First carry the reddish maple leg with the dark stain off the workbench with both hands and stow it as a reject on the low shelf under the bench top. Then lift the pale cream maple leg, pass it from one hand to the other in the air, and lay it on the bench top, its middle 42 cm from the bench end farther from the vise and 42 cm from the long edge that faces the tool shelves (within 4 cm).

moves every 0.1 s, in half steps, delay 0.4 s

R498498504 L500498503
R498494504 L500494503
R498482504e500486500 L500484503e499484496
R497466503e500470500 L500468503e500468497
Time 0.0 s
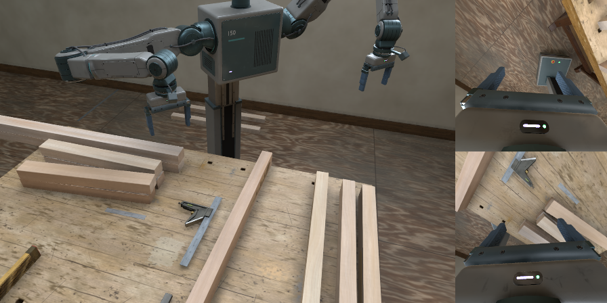C537 R453648478500600500411500454110e372609516 L641648555500600500411500454110e637531622

R497448503e500456500 L500448503e499452499
R498434504e503456497 L500434503e496442501
R498430504e503454497 L500430503e496438501
R498430504e503450497 L500430503e496438501
R499436501e501446499 L500436503e499440499
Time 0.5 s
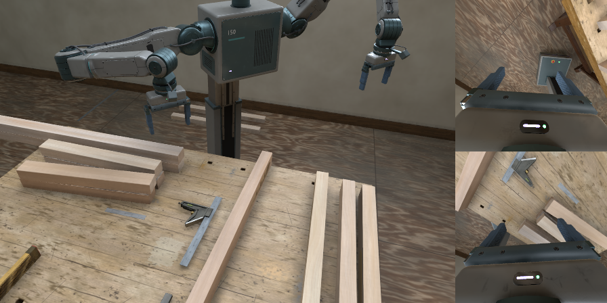C537 R453645478500600500411500454110e372605516 L641645555500600500411500454110e636527622

R500440503e500442500 L500440503e500440497
R500440503e500440500 L500440503e502440496
R500438503e500440500 L500438503e500440497
R498438504e500440500 L500438503e500440497
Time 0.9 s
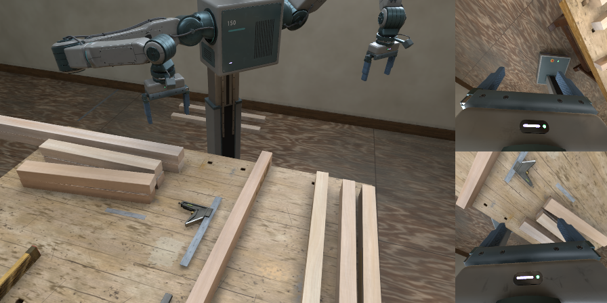C537 R453636478500600500411500454110e372599515 L641636555500600500411500454110e636520622

R498438504e500442500 L500438503e500440497
R498444504e499438501 L500446503e502444493
R498458504e499442501 L500458503e505452490
Re499460501 Le505470490
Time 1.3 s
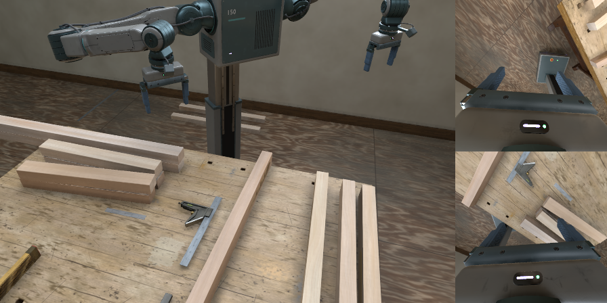C537 R453626478500600500411500454110e372590515 L641627555500600500411500454110e636510622

R500488503
Re499498501
hold
R497496503
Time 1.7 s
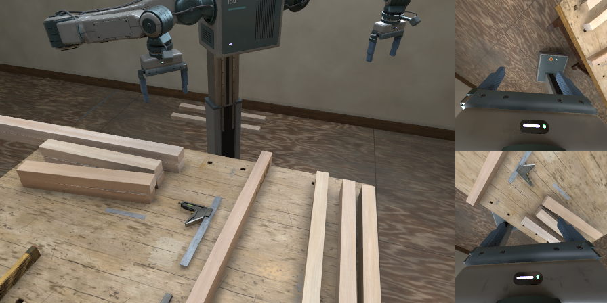C537 R453617478500600500411500454110e372578516 L641617555500600500411500454110e636500622

hold
hold
hold
R501498504500502497500
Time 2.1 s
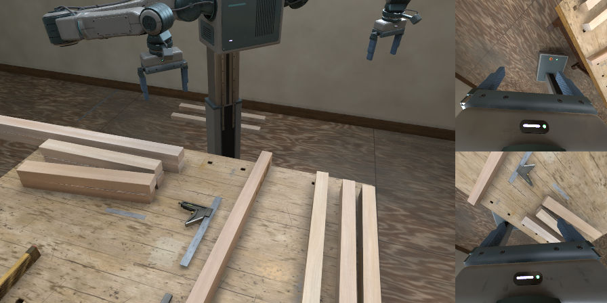C537 R453617478500600500411500454110e372578515 L641617555500600500411500454110e637500621

R508500503500504494500e500504500
R521504502501508489500e500514500
R535508503504514480500e503526497
R548510502506520473500
R564512502509528465500
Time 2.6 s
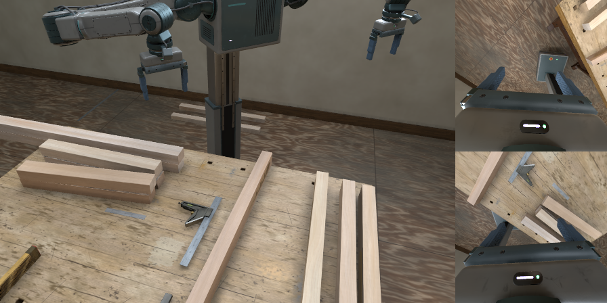C537 R453617478500600500411500454110e372578516 L641617555500600500411500454110e637499621

R578512500511534458500
R591508499515540451500
R602502497520546444500
R611492494527552438500
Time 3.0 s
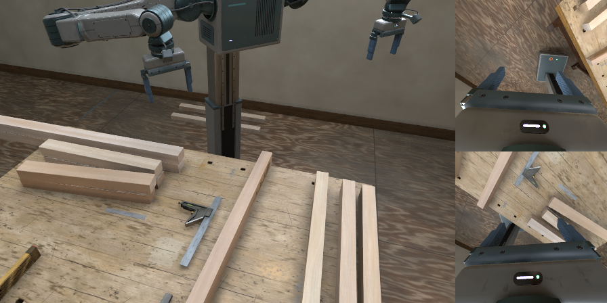C537 R457618478509600501409508459110e372580515 L641617555500600500411500454110e637499621

R618482490536558432500
R620470486545564427500
R621458479553568422500
R615446469564570418500
